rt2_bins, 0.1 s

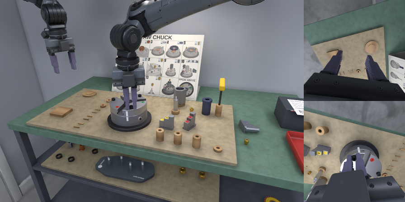R 210 -25 100, 0 0 -100, -42 91 0, 12. L 331 330 160, 0 0 -100, 91 -40 0, 62. Base. Camera -302 -285 382, 85 31 -43, 33 -94 -2

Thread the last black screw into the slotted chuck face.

0 128 129 128 128 128 86 255 128 128 128 128 128 128 87 128 128 128
